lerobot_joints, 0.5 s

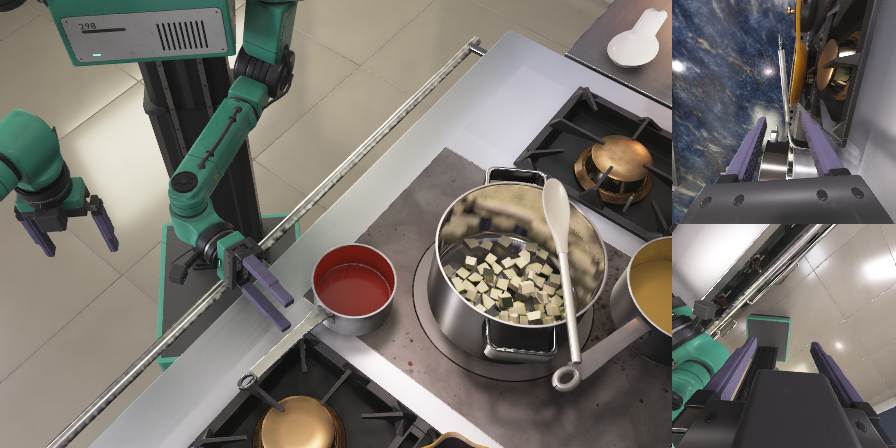R joints 70 50 -72 109 -101 97 -124, 376 -121 146, 0 0 -100, 0 -100 0, 80. L joints -13 -6 -28 103 79 62 8, 485 165 96, 81 59 4, 14 -14 -98, 51. Torso joints 890. Camera 945 201 1012, -55 5 -83, 9 100 0
{"right_j1.pos": 69.9, "right_j2.pos": 50.3, "right_j3.pos": -71.7, "right_j4.pos": 109.3, "right_j5.pos": -101.1, "right_j6.pos": 96.6, "right_j7.pos": -123.5, "right_grip.pos": 100, "left_j1.pos": -12.6, "left_j2.pos": -5.6, "left_j3.pos": -27.7, "left_j4.pos": 102.5, "left_j5.pos": 79.0, "left_j6.pos": 61.7, "left_j7.pos": 8.2, "left_grip.pos": 64, "t1.pos": 889.6}

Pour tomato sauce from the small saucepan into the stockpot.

{"right_j1.pos": 69.9, "right_j2.pos": 50.3, "right_j3.pos": -71.7, "right_j4.pos": 109.5, "right_j5.pos": -101.1, "right_j6.pos": 96.6, "right_j7.pos": -123.5, "right_grip.pos": 100, "left_j1.pos": -6.0, "left_j2.pos": -4.5, "left_j3.pos": -21.2, "left_j4.pos": 97.8, "left_j5.pos": 83.8, "left_j6.pos": 56.4, "left_j7.pos": 8.2, "left_grip.pos": 64, "t1.pos": 889.7}
